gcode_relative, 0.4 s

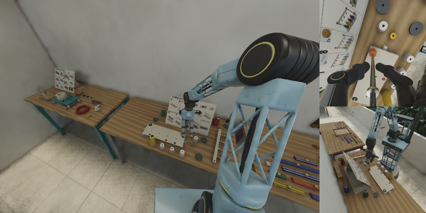R 624 15 142, 0 0 -100, -100 4 0, 13, tips 0 -19 176, 30 125 157, 0 17 178, -30 125 157. Base. Camera 26 206 827, 77 3 -64, 3 -100 0

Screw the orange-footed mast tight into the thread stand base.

G91 G1 X0.0 Y0.0 Z0.0 A0.0 B0.0 C0.0 S0.0
M100 (thumb) 0.0 10.2 -3.8
M100 (index) 0.0 -2.7 1.7
M100 (middle) 0.0 -15.9 -6.6
M100 (ring) 0.0 -2.7 1.7
